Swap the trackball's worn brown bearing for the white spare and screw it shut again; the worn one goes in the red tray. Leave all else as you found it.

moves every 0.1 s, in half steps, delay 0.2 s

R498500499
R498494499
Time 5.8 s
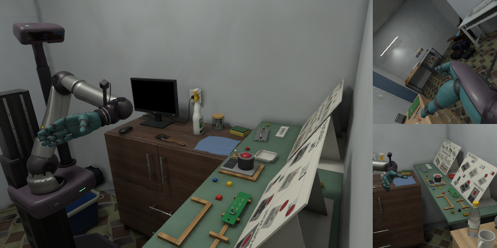C519 R413557410499506400400505501096t515488623i521606624m504606625r487607622l472604602e371538510

R498480499e500482500
R496460499e498464499
R496442499e498448499
R496436499e496442499
R498436499e498442499
R498442499e500444500
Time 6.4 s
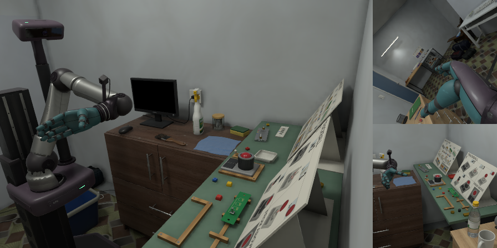C519 R413552410499506400400505501096t515488623i521606624m504606625r487607622l472604602e371534510

R498454499e503446503
Re505464504
hold
hold
hold
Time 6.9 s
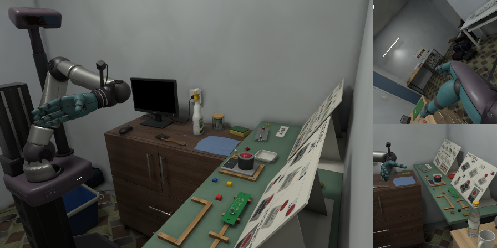C519 R413541410499506400400505501096t515488623i521606624m504606625r487607622l472604602e371523510

R496498499
B503500502
B512500509
B526501517
B539502526
B549503533
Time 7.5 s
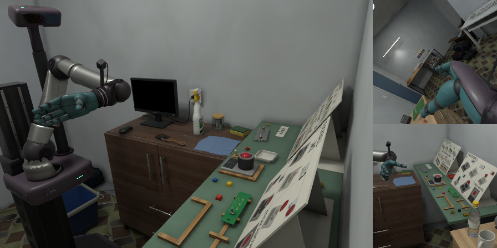C519 R415541410500506400400505500096t515488623i521606624m504606625r487607622l472604602e372522509

B557503539
B564504543
B567504546
B568505547
B566505546
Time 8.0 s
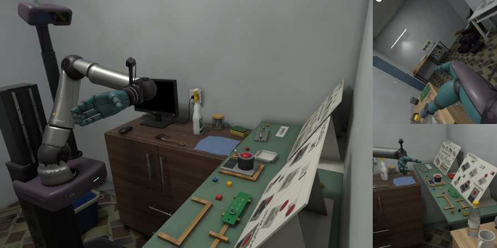C519 R446541408512506401401505488096t515488623i521606624m504606625r487607622l472604602e392522501

B561504542
B554503537
B544502530
B533502523
B521501515
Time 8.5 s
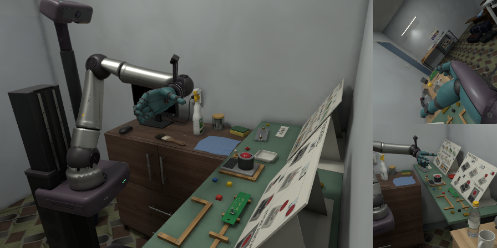C519 R486541411527506404404505473096t515488623i521606624m504606625r487607622l472604602e417522495

hold
hold
hold
hold
hold
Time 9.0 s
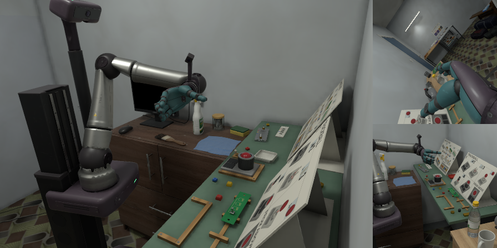C519 R497541413532506405405505469096t515488623i521606624m504606625r487607622l472604602e425522493

hold
hold
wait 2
Ri501500500r500489501l500498501
Ri502500500m501500500r500458494l502476507
Ri502500500m502500500r502437467l506446496
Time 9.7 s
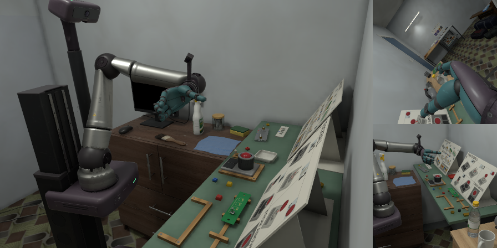C519 R497541413532506405405505468096t515488623i521606624m504606625r487606622l472604602e425522494

Rm502500500r503451448l507440468
Rl505463455
Rl501490466
Rl500500486
Rr500500498l500502495
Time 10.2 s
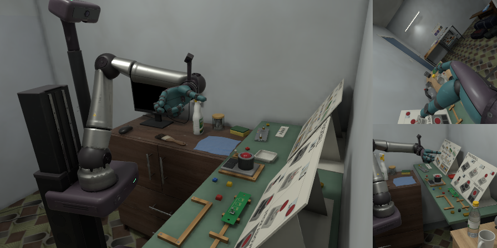C519 R497541413532506405405505468096t515488623i523606624m506606625r490540572l479537569e425522494

R499498497r500501496l500501497
R504496495498498499500
R511490491494494498500r500500498
R520480486491488497500r500500499
R531472483487480496500
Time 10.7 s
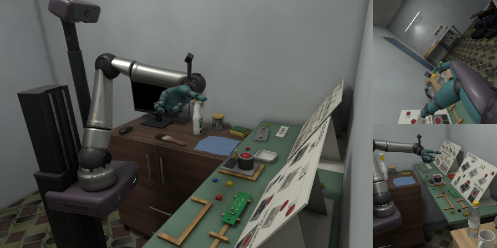C519 R498540413532506406405505468096t515488623i523606624m506606625r490540567l478539560e425522494

R541462478485474495500
R554454478480468495500
R565446478478462497500
R576442481473456497500
R587438487473450499500
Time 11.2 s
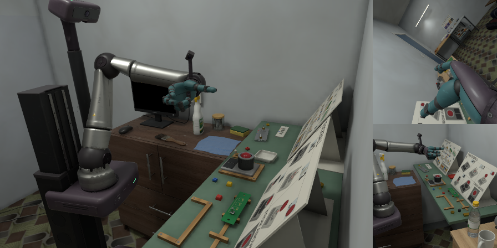C519 R507533409546495412412503453096t515488623i523606624m506606625r490540566l478539560e425522492

R595438494472444501500
R602440503472438507500
R607448513473434512500
R610458525475432519500e494490479
R611474535476430526500e496492480
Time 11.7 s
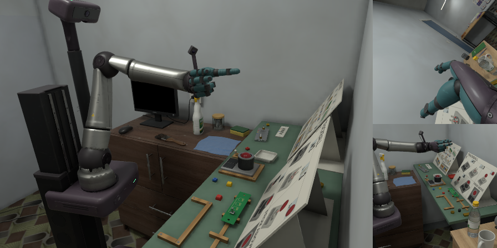C519 R526521408575481436434491425096t515488623i523606624m506606625r490540566l478539560e425520489

R605494544478430535500e494492479
R598518548481430542500e494490475
R588540551485434552500e495490477
R579554559485440558500e504496489
R576560570483448564500e516506508
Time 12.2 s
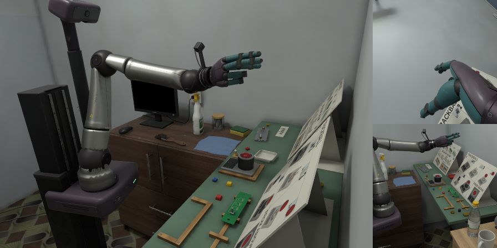C519 R550518418598493481479469407096t515488623i523606624m506606625r490540566l478539560e425519485

R572566581481456568500e531516527
R565578588482464572500
R554592584481470576500
R538606570481478580500e553534543
R520614553481484582500
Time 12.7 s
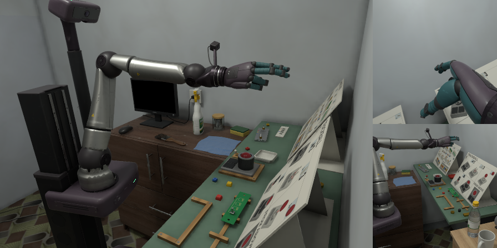C519 R565533434592537511527461412096t515488623i523606624m506606625r490540566l478539560e429520488

R501618534483494583500
R483616518483502583500
R468610506483508581500e559540531
R458598494484516577500e557540524
R455578491490522568500e559542520
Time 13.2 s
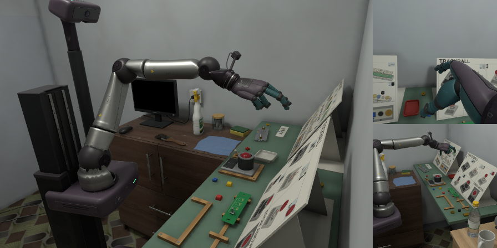C519 R567558443556582510553474419096t515488623i523606624m506606625r490540566l478539560e440528496

R460554493499532554500e564552524
R470534501504540539500e566560524
R480522510507544528500e566564522
R485518518507544522500e565564520
R488518523506542519500e561562514
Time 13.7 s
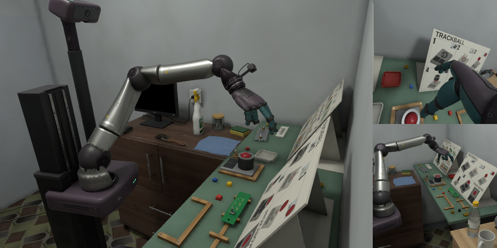C519 R558572442520598501543492410096t515488623i523606624m506606625r490540566l478539560e452537501

R487522525504538518500e556558510
R487522525503534516500e548554508
R487522521501530515500e543548504
R489520520502526513500e538542500
R490518516501522511500e532536500
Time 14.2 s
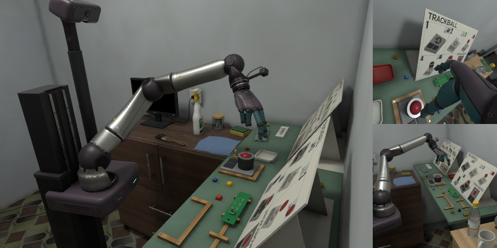C519 R556577447507600500517499402096t515488623i523606624m506606625r490540566l478539560e463549504

R491516514501518509500e523530499
R492512510500512506500
R494506506501508504500
hold
hold
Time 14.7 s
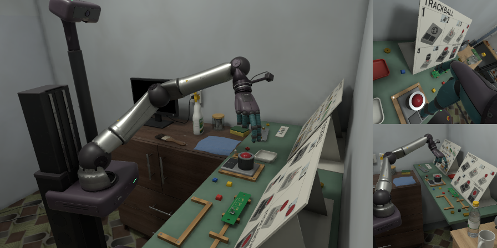C519 R554580451500600500504500400096t515488623i523606624m506606625r490540566l478539560e469556505

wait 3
R497498497
R495496496
hold
hold
R496498499
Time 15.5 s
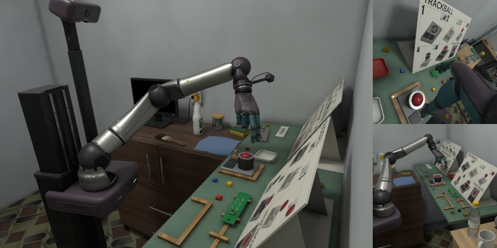C519 R554581451500600500503500400096t515488623i523606624m506606625r490540566l478539560e470556504

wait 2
R494516504t500506501i500490501m500493500
R494538511t500512501i500487501m500488500
R491568520t500508501i500494500m500488500
R492588525t500506500i501496500m500495500
R489598526499500497500e486546548
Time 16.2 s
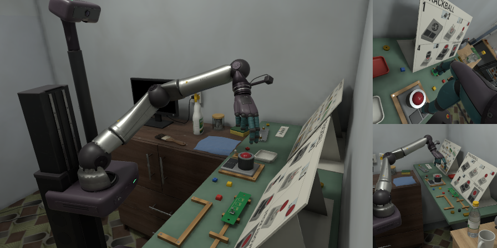C519 R553584452500600500503500400084t515497624i523594625m506597625r490540566l478539560e469557506

R490598522t500510501i500493501m500497500r500500498l501500498
R493584515t500504500i500498500m500497500r500500499l501500499
R496568507t500499500i500501500m500499500r500500501
R497550501r500500501l500500501
R496534499
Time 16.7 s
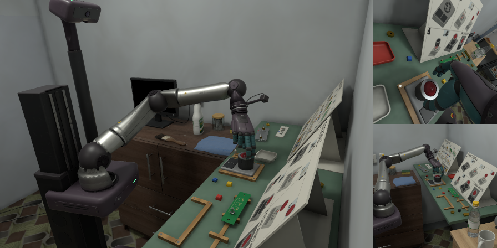C519 R552603456501600500503500400071t515505625i524590626m506592625r490540565l479539559e466565514

R499518497
R498508499
hold
hold
hold
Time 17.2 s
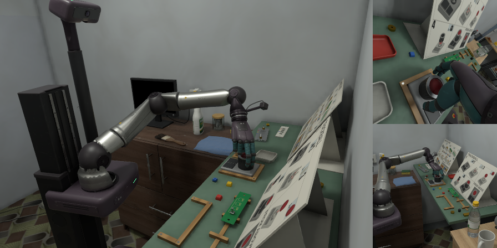C519 R552608457501600500503500400076t515501625i524592626m506592625r490540566l479539560e466567516

Rt500505500i500495500m500494500
R497498497t500511500i500489500m500488500
Rt500511500i500489500m500488500
Rt500510500i500489500m500488500
Rt500509500i500495500m501500500
Rt500498500i500499500m500499500
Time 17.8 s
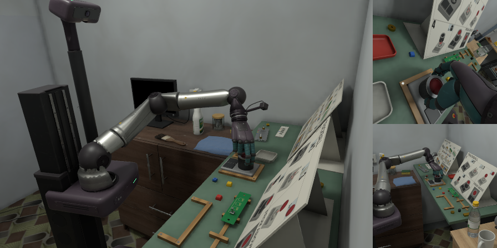C519 R552609456501600500503500400055t515511625i524581626m506582626r490540566l479539560e466567516

Rt501511499i499495499m500493498r500500499l500500499
Rt502524496i498487498m499486497r500500497l500500497
R498498499500496500500t502534492i498483497m499482495l501500497
R498498499500474500500r500500497
R498498499500446500500t503535491i498481496m500480495r500500497l501501498
R498496499500410500500r500500497l500500498e437436512
R497496501500384500500t499533491m501482495r500500497l500500498
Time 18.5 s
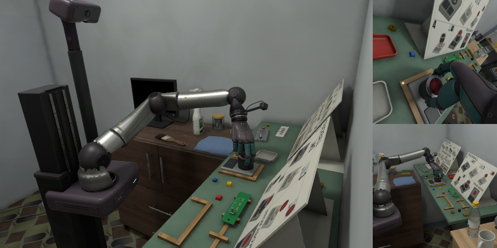C519 R552609456500600500506500400050t515514625i524578625m505580625r490540563l479539557e465567516

R499498502500366500500t495532492i500482497m501484496r500500497l500500498
R498498499498360499500t493529493i500484497m501486496l500501498
R498500499499360497500t495528494i500486498r500501498l500501498e448330354
R496500499499364497500t497525495i499489498m500488497
R494500498501368498500t498523496m500489498r499501498l500501499e488382306
